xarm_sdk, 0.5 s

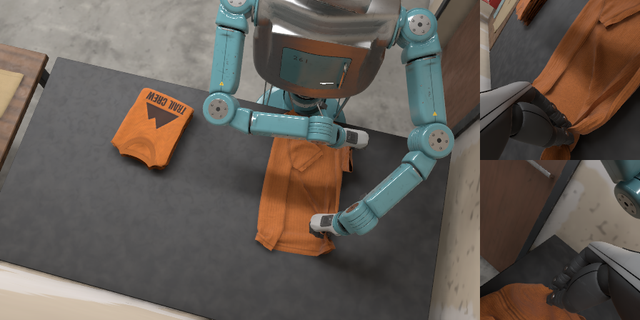R 307 163 109, -16 8 -98, -6 99 9, 0, tips 14 37 125, 21 49 125, 4 47 124. L 589 127 59, 17 21 -96, 3 97 22, 0, tips 15 -37 126, 21 -53 126, 5 -53 126. Base. Camera 876 -43 1528, -30 -8 -95, -21 98 -2
right.set_servo_cartesian([307.4, 162.8, 108.9, 174.6, -9.1, -175.8])
right.set_gripper_position(0)
right.move_thumb(13.9, 36.8, 125.1)
right.move_index(21.5, 48.9, 125.2)
right.move_middle(3.7, 46.5, 124.4)
left.set_servo_cartesian([589.4, 127.1, 59.3, 167.1, 9.4, 176.1])
left.set_gripper_position(4)
left.move_thumb(14.8, -37.4, 126.3)
left.move_index(21.4, -52.8, 126.4)
left.move_middle(4.6, -52.9, 126.3)
base.move(0.0, 0.0, 0.0)

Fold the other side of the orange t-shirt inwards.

right.set_servo_cartesian([308.7, 82.3, 122.8, 168.6, -14.5, -171.2])
right.set_gripper_position(1)
right.move_thumb(17.0, 56.5, 118.3)
right.move_index(19.6, 35.8, 119.5)
right.move_middle(4.2, 43.4, 122.8)
left.set_servo_cartesian([590.5, 98.2, 66.8, 159.6, 14.2, 171.6])
left.set_gripper_position(0)
left.move_thumb(16.7, -60.6, 118.3)
left.move_index(19.6, -38.3, 120.9)
left.move_middle(4.8, -45.9, 123.0)
base.move(-0.2, 0.0, 0.0)
